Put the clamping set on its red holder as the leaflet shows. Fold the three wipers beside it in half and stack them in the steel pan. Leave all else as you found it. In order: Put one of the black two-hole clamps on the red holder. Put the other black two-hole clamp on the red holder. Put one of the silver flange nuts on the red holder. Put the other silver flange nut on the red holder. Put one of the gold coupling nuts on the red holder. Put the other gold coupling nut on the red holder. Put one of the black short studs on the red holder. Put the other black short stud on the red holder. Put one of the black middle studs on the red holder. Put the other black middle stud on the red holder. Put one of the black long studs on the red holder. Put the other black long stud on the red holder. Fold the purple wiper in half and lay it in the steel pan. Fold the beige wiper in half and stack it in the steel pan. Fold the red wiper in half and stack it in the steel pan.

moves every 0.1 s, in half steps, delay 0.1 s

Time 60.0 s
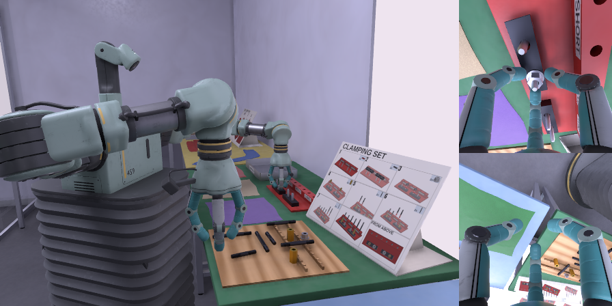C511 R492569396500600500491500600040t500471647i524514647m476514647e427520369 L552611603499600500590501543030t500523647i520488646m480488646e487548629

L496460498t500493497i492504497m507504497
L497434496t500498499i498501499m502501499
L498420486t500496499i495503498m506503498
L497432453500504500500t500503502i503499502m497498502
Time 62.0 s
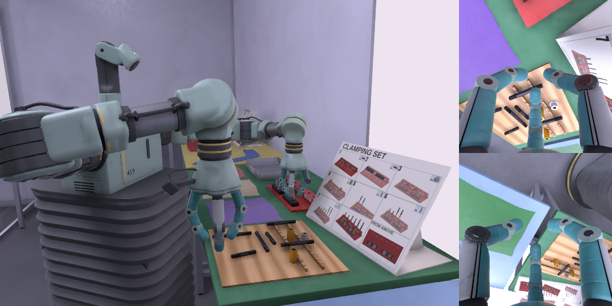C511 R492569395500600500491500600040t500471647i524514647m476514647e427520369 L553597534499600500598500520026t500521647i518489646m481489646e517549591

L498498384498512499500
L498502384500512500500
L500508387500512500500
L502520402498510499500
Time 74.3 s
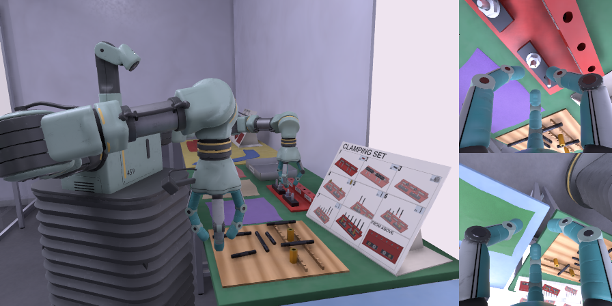C511 R492569396500600500491500600040t500471647i524514647m476514647e427520369 L556600576500600500600500506035t500526646i522487647m478487646e499545618

L478492387
L478496387500496500500
L478496387
L478496387500496500500
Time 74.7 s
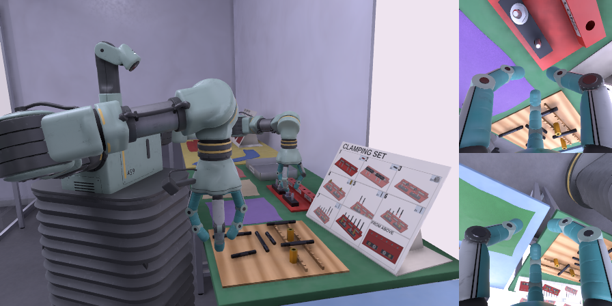C511 R492569395500600500491500600040t500471647i524514647m476514647e427520369 L553598558500600500600500508035t500526646i523487647m478487646e506545610

L476496386
L478496387
L478496387500498500500
L478496387
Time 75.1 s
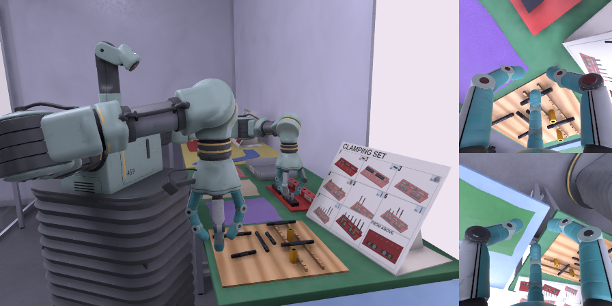C511 R492569395500600500491500600040t500471647i524514647m476514647e427520369 L550598536500600500600500509035t500526646i523487647m478487646e513547598

L478498387500496500500
L478498387
L477498389
L477496389498498499500
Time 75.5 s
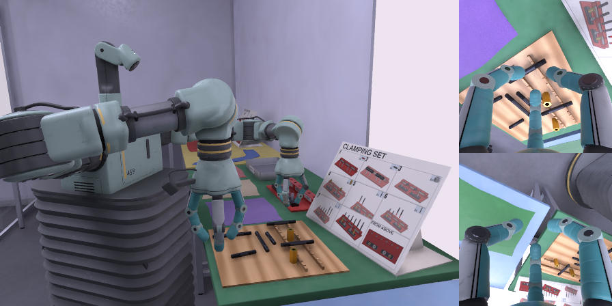C511 R492569395500600500491500600040t500471647i524514647m476514647e427520369 L546598516500600500599500511035t500526646i523487647m478487646e520548583

L478500391498496499500
L481510402
L484522419500496500500
L490526443
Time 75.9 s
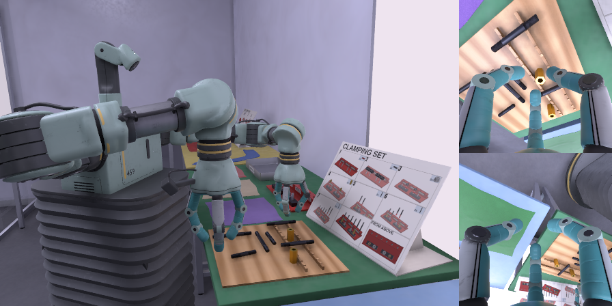C511 R492569395500600500491500600040t500471647i524514647m476514647e427520369 L543599498500600500599500513035t500526646i523487647m478487646e524549567

L493524462
L497514480498498499500
hold
hold
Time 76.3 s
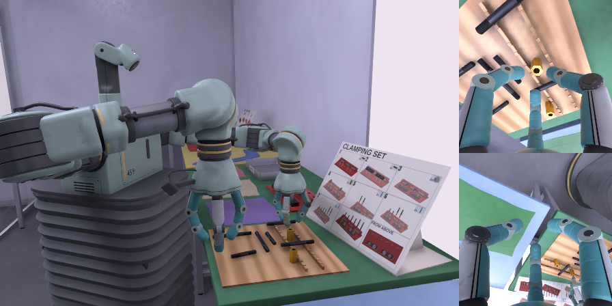C511 R492569395500600500491500600040t500471647i524514647m476514647e427520369 L542603491500600500599500514035t500526646i523487647m478487646e524551559

hold
hold
hold
L498498504
L499498506
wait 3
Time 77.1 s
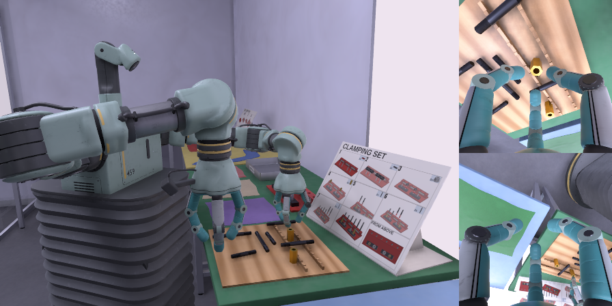C511 R492569395500600500491500600040t500471647i524514647m476514647e427520369 L543603491500600500599500515035t500526646i523487647m478487646e524552559

L499504502500502500500
L500510500
L502518501500504500500
L502522501500504500500
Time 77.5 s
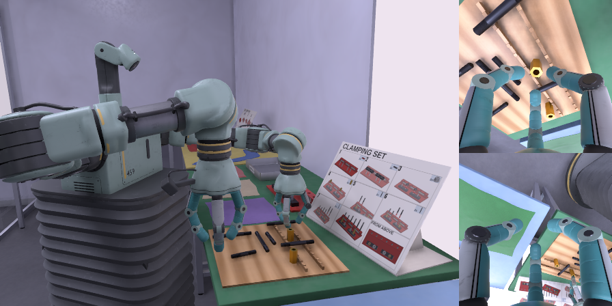C511 R492569395500600500491500600040t500471647i524514647m476514647e427520369 L543604491500600500599500514035t500526646i523487647m478487646e524552559

L501524503500504500500
L499526502
L499526502500502500500
L499524502
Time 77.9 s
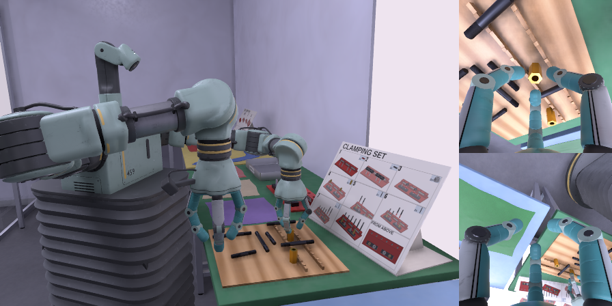C511 R492569395500600500491500600040t500471647i524514647m476514647e427520369 L543609491500600500599500512035t500526646i523487647m478487646e523555559

L499520502
L497514501
L497508501
hold
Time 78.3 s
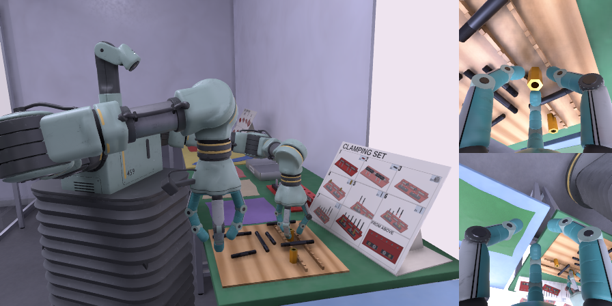C511 R492569395500600500491500600040t500471647i524514647m476514647e427520369 L543613491500600500599500511035t500526646i523487647m478487646e523557559

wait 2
Lt500496500i496502500m503502500
Lt500488500i489506500m510506500
Li489506500
Lt500489500i490505499m510506500
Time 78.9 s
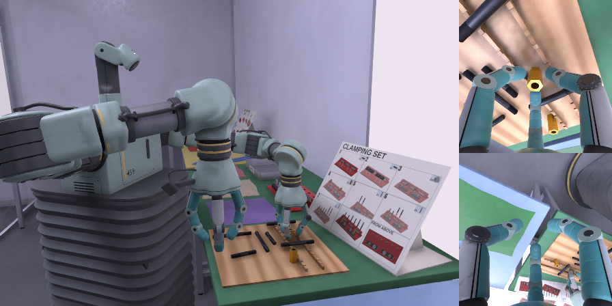C511 R492569395500600500491500600040t500471647i524514647m476514647e427520369 L543613491500600500599500511028t500522647i519489647m480489647e523558559

Lt500497499i494503497m505503498
Lt500493496i490506493m509505494
Lt500490494i486509491m513508491
Lt500490494m512507492
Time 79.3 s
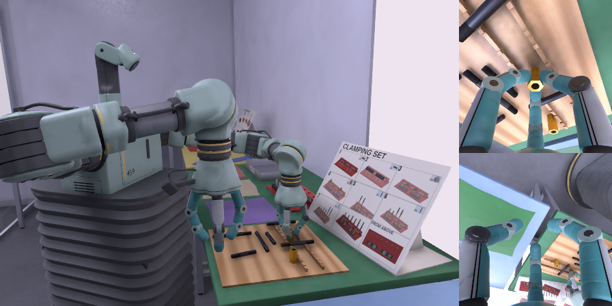C511 R492569395500600500491500600040t500471647i524514647m476514647e427520369 L543613491500600500599500511015t500515647i513492647m486492647e523558559

Lm512506493
hold
Li488508493
hold
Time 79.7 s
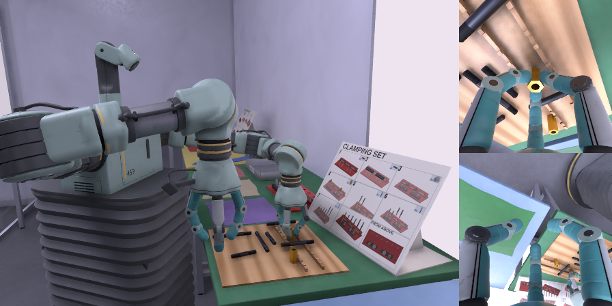C511 R492569395500600500491500600040t500471647i524514647m476514647e427520369 L543613491500600500599500511013t500515646i513493646m487493645e523558559

hold
L499480502
L498460504
L498432504e505466498
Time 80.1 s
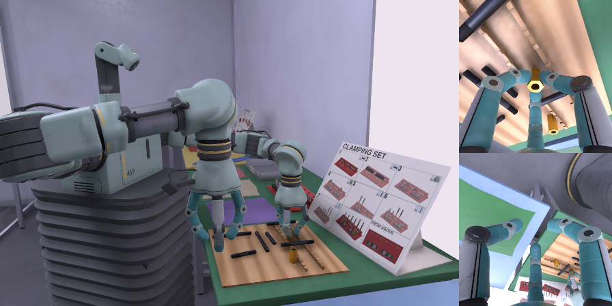C511 R492569395500600500491500600040t500471647i524514647m476514647e427520369 L543613491500600500599500511014t500515646i513493646m487493645e523557559

L498416508
L500408525
L503416551t500490495i486508492m512507493
L504442583t500488494i485509491m514508492
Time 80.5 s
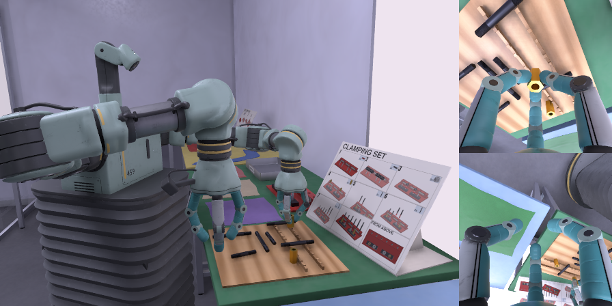C511 R492569395500600500491500600040t500471647i524514647m476514647e427520369 L543600492500600500599500511013t500515646i513493646m487493645e524550560

L504468604500502500500t500487493i483511489m516509490
L505488616t500486493i482511489m517510490
L506496618
L506498618501502503500
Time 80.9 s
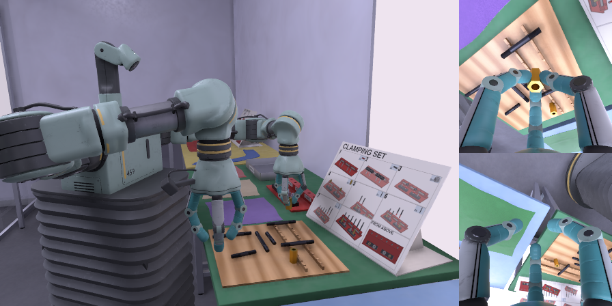C511 R492569395500600500491500600040t500471647i524514647m476514647e427520369 L544593505501600500599499511013t500515645i513493646m487493645e522545574

L504498617t500491496i488508493m511506494
L504498617
L504498617500502500500
L506498618t500490495
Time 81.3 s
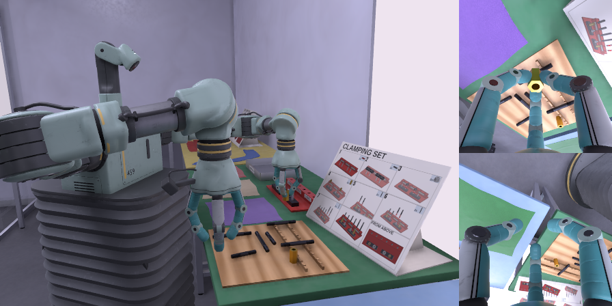C511 R492569395500600500491500600040t500471647i524514647m476514647e427520369 L545593528500600500600500510013t500515646i513493646m487493645e517544592

L507498616t500489494i486509492m513507493
L505496616t500487493i484510490m515508491
L505496616
L505496616501502498500
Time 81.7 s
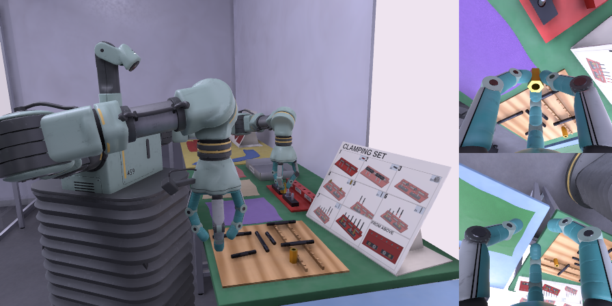C511 R492569395500600500491500600040t500471647i524514647m476514647e427520369 L546593548500600500600500509013t500515646i513493646m487493645e508543607

L505496616
L505496616
L504496617502502501500
L506498618
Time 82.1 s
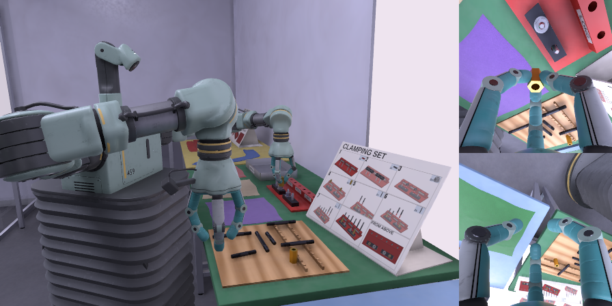C511 R492569395500600500491500600040t500471647i524514647m476514647e427520369 L547593568500600500600500508013t500515645i513493646m487493645e499542619

L505498616
L505496616
L505496616501502498500
L505496616
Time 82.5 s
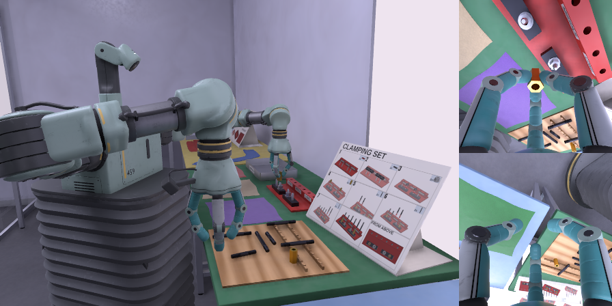C511 R492569396500600500491500600040t500471647i524514647m476514647e427520369 L548593588499600500600501507013t500515645i513493646m487493645e490541627

L504500613
L506508600
L505518584
L503524558
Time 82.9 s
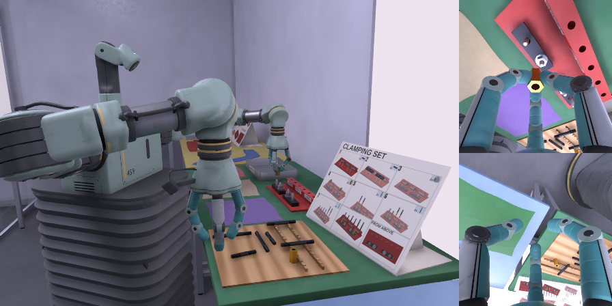C511 R492569396500600500491500600040t500471647i524514647m476514647e427520369 L549593607500600500600500506013t500515645i513493646m487493645e483540631

L502522539
L500512518
L498504508
hold
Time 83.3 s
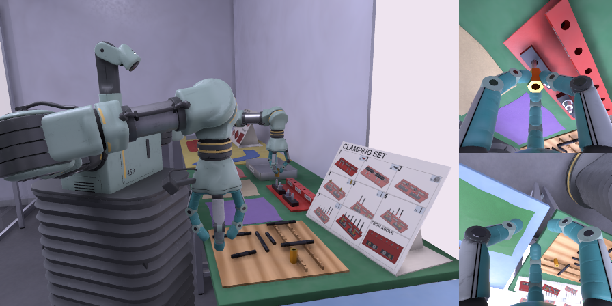C511 R492569396500600500491500600040t500471647i524514647m476514647e427520369 L550598615500600500600500506013t500515645i513493646m487493645e482541632

L498496499
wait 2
Lm514509491
hold
L497494494t500488494i486509492m512508493
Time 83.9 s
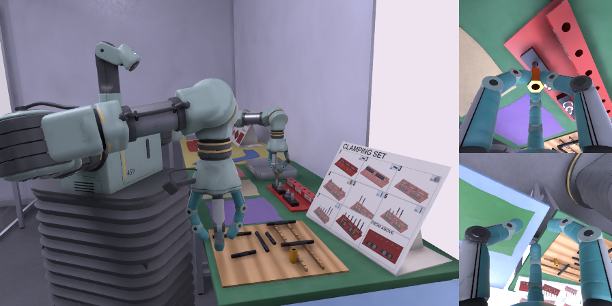C511 R492569396500600500491500600040t500471647i524514647m476514647e427520369 L550598616500600501600500506013t500515645i513493646m487493645e482541632

Lt500490495i489508493m510506494
hold
hold
hold
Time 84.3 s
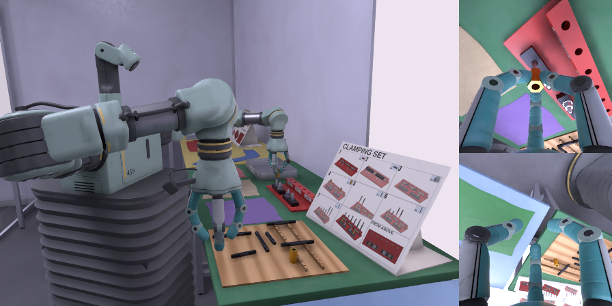C511 R492569396500600500491500600040t500471647i524514647m476514647e427520369 L550598615500600501600500506013t500515645i513493646m487493645e482541632

hold
L496498498497500501500
L496502500
L496504500
L495506502
L496508500
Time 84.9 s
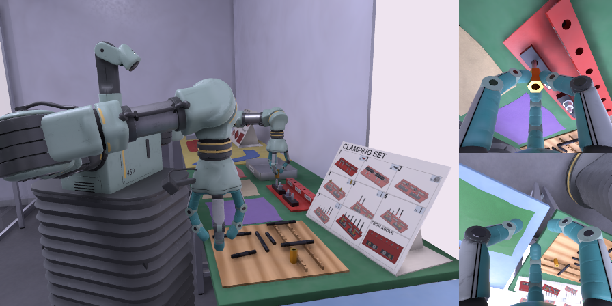C511 R492569396500600500491500600040t500471647i524514647m476514647e427520369 L550598615500600499600500506013t500515645i513493646m487493645e482541632

L496510500
L496510498
L498510499
L498508499
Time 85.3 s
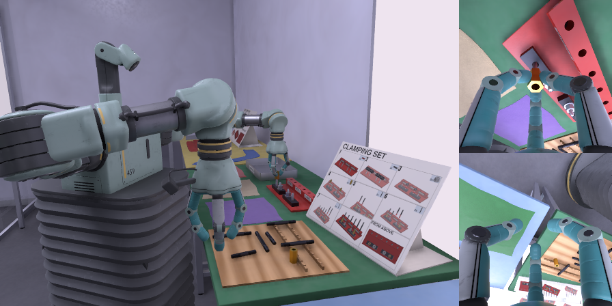C511 R492569396500600500491500600040t500471647i524514647m476514647e427520369 L550601616500600499600500506013t500515645i513493646m487493645e481542633

L498508499
L496508498
L496510498
L496510498
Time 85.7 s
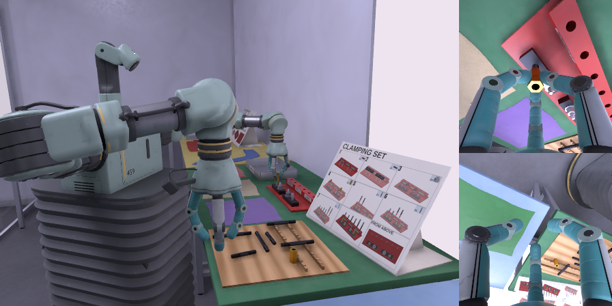C511 R492569396500600500491500600040t500471647i524514647m476514647e427520369 L550603616500600499600500506013t500515645i513493646m487493645e481542633

L498510499
L498510499
L498510499
L496510498
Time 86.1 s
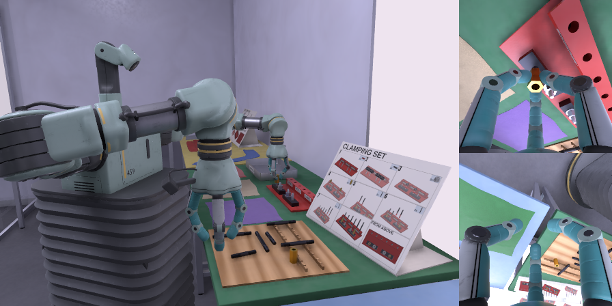C511 R492569396500600500491500600040t500471647i524514647m476514647e427520369 L550605616500600499600500506013t500515645i513493646m487493645e481542633

L496508498
L496508498
L498506499
hold
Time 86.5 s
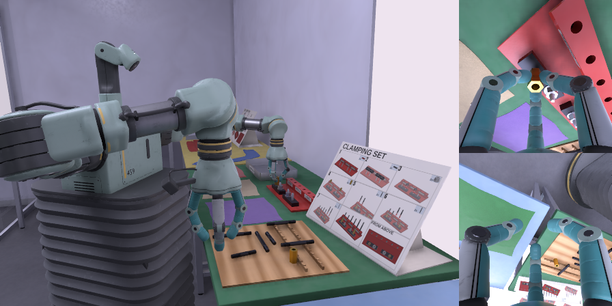C511 R492569396500600500491500600040t500471647i524514647m476514647e427520369 L550607616500600499600500506013t500515645i513493646m487493645e481543633

L498500499
hold
hold
hold
Lt500494497i493505496m506504497
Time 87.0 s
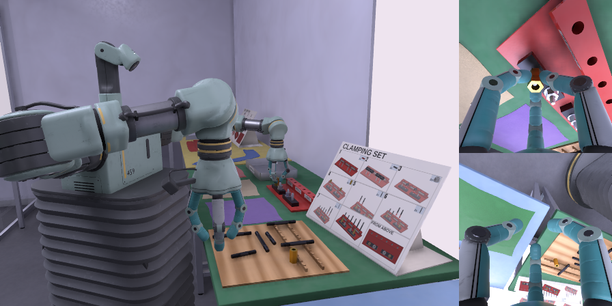C511 R492569396500600500491500600040t500471647i524514647m476514647e427520369 L550608616500600499600500506013t500515645i513493646m487493645e481543632

Lt500499500i499501500m501501500
Lt500501500i501499500m499499500
Lt500503500i502499500m498499500
L498498499t500504500i503499500m497498500
Lt500507500i506497500m494497500
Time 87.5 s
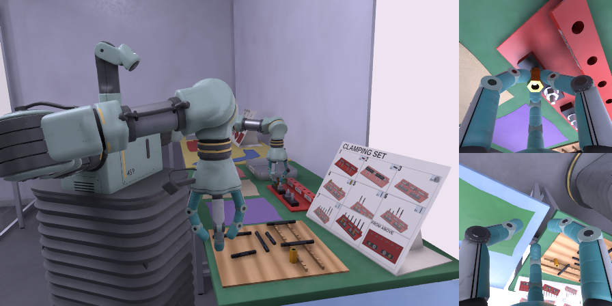C511 R492569396500600500491500600040t500471647i524514647m476514647e427520369 L550608616500600499600500506017t500517646i515492646m485492646e481543632

Li506496500
Lt500505500
Lm497498501
Lt500501501
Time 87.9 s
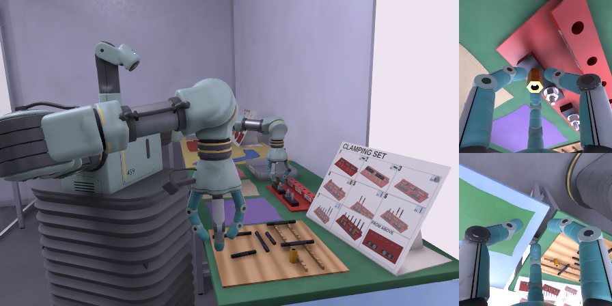C511 R492569396500600500491500600040t500471647i524514647m476514647e427520369 L550608616500600499600500506030t500523646i521489646m480489646e482543632

Lt500501501
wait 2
L496478498t500501500i501499500m499499500
L497460496
L496436486500502500500t500501500m499499500
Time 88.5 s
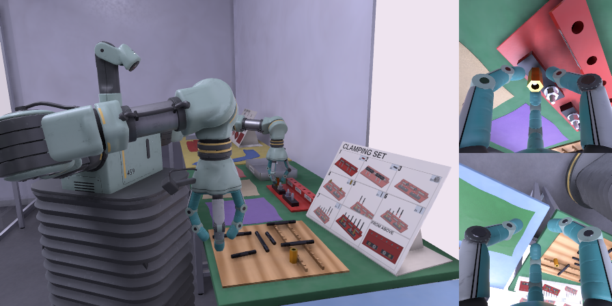C511 R492569396500600500491500600040t500471647i524514647m476514647e427520369 L550607615500600499600500506034t500525647i522487646m478487647e481543632

L494430468500504500500
L492446437500506500500
L490470407500508500500
L490488386500510500500
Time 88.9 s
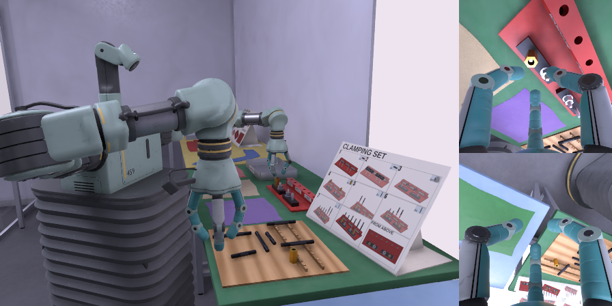C511 R492569396500600500491500600040t500471647i524514647m476514647e427520369 L549598611500600499600500505036t500526647i522487646m477487647e482541632

L488496381500512500500
L487498378500512500500
L486498380500512500500
L486498380500510500500
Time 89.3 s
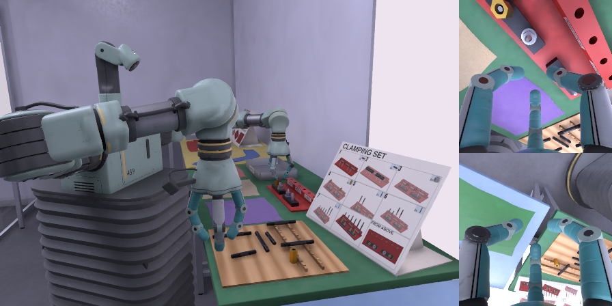C511 R492569396500600500491500600040t500471647i524514647m476514647e427520369 L548597589500600500600500497036t500526647i522487646m477487647e488542628

L488498381500510500500
L488498381500510500500
L488496381498512499500
L488496381498512499500
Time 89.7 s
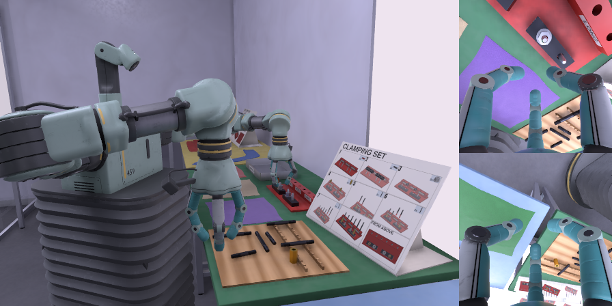C511 R492569395500600500491500600040t500471647i524514647m476514647e427520369 L547597568500600500600500491036t500526647i522487646m477487647e497544621

L486496380500512500500
L488498381500510500500
L488498381500510500500
L488498381500510500500
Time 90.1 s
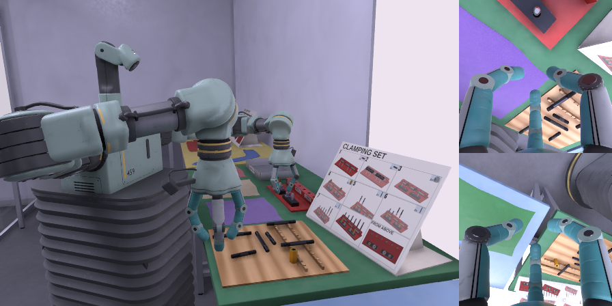C511 R492569395500600500491500600040t500471647i524514647m476514647e427520369 L545597548500600500599500484036t500526647i522487646m477487647e507545609

L488498381500512500500
L488498381500512500500
L488498381498512499500
L488498381498510499500
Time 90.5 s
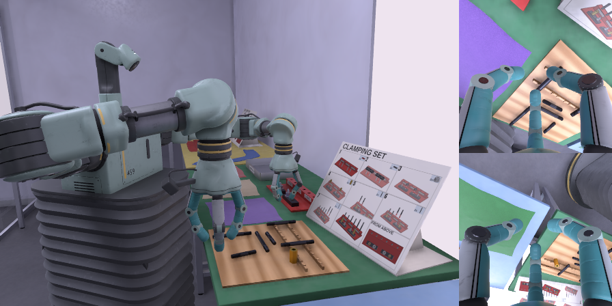C511 R492569395500600500491500600040t500471647i524514647m476514647e427520369 L543597527500600500598500478036t500526647i522487646m477487647e516546594

L488498381498510499500
L488498381500510500500
L487498383500510500500
L487498383500512500500
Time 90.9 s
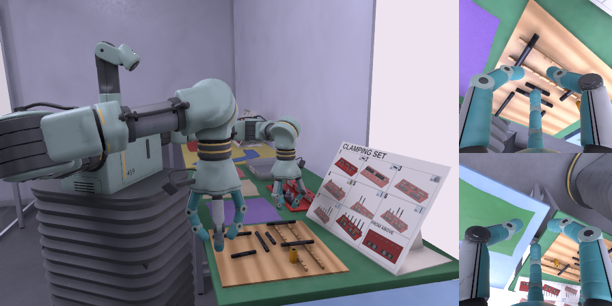C511 R492569395500600500491500600040t500471647i524514647m476514647e427520369 L542597506500600500596500472036t500526647i522487646m477487647e522546576

L487498383498512499500
L487496383498512499500
L487498383498510499500
L489498383498510499500
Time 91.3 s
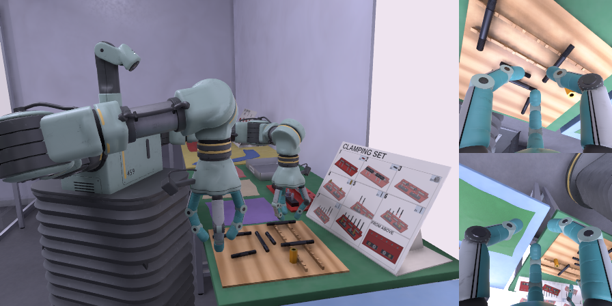C511 R492569395500600500491500600040t500471647i524514647m476514647e427520369 L541597488500600500594500466036t500526647i522487646m477487647e525546557

L490502386498510499500
L490512398500510500500
L493522415501508498500
L493528440
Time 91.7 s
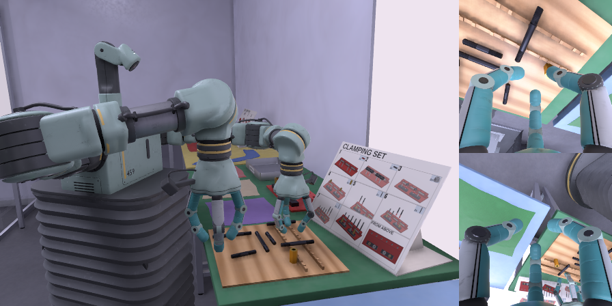C511 R492569395500600500491500600040t500471647i524514647m476514647e427520369 L539599466499600500592501460036t500526647i522487646m477487647e523544537

L495524461498502499500
L497514480
hold
hold
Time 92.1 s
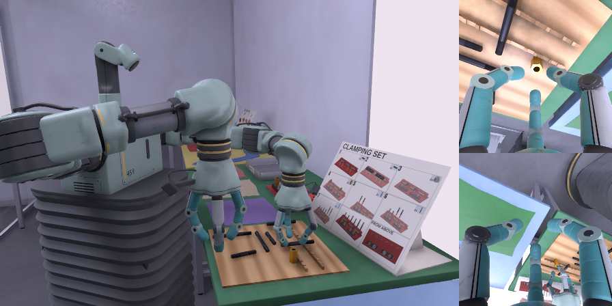C511 R492569395500600500491500600040t500471647i524514647m476514647e427520369 L539603459500600501591500459036t500526647i522487646m477487647e520547528

hold
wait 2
L499498506
hold
L498498508
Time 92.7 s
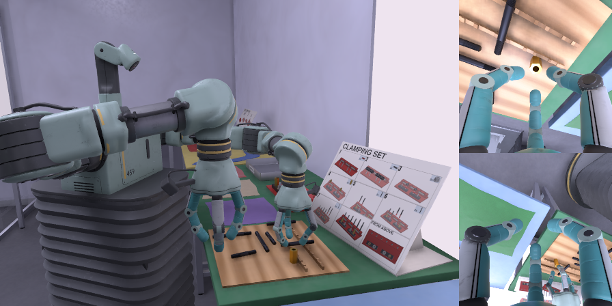C511 R492569395500600500491500600040t500471647i524514647m476514647e427520369 L539603459500600500591500458036t500526647i522487646m477487647e520547528

L499498506
hold
hold
L499504502
L502510501
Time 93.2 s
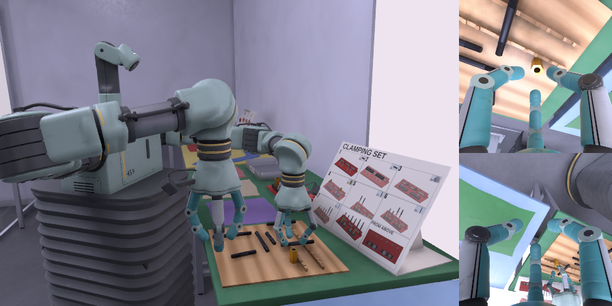C511 R492569395500600500491500600040t500471647i524514647m476514647e427520369 L539603460500600500591500459036t500526647i522487646m477487647e521547528

L502518501
L504522502
L502524501
L502524501
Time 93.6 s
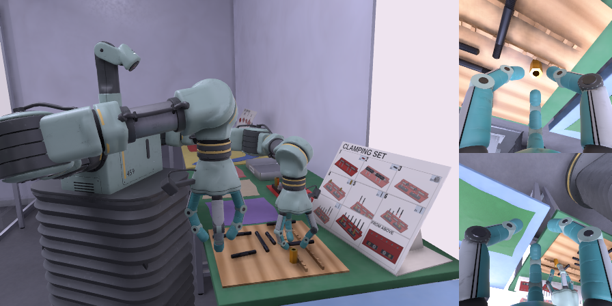C511 R492569395500600500491500600040t500471647i524514647m476514647e427520369 L539606460500600500591500459036t500526647i522487646m477487647e520549528

L499524502
L499526502
L499522502
L499516502
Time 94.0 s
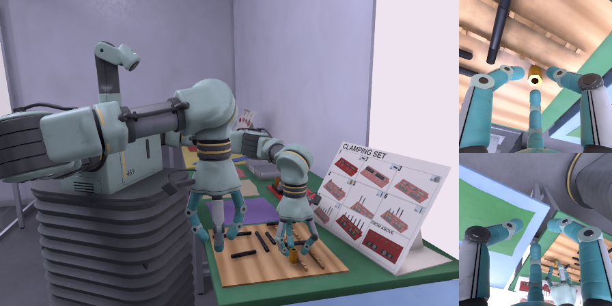C511 R492569395500600500491500600040t500471647i524514647m476514647e427520369 L540611459500600500591500458036t500526647i522487646m477487647e520552527

hold
L498502504
hold
hold
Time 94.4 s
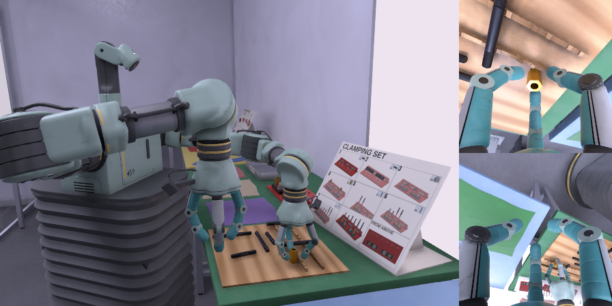C511 R492569395500600500491500600040t500471647i524514647m476514647e427520369 L540613459500600500591500459036t500526647i522487646m477487647e520553527

Lt500491500i493504500m507505500
Lt500487500i490506500m510506500
Lt500487500i490506500m511506500
Lt500494500m505503500
Lt500499500i500500499m503502500
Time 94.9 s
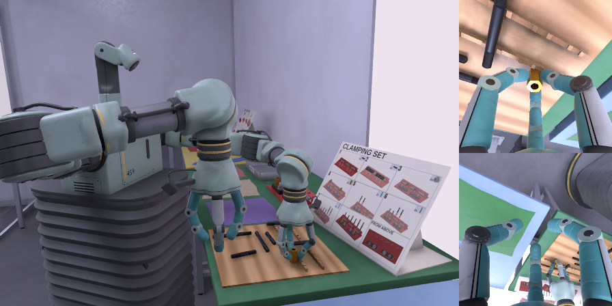C511 R492569395500600500491500600040t500471647i524514647m476514647e427520369 L540613459500600500591500459017t500515647i515491647m485491647e520553527

Lt500493496i492505495m508505495
Lt500487493i485509491m516509490
Lt500485491i482511489m518510488
Lt500488494i485509492m514508492
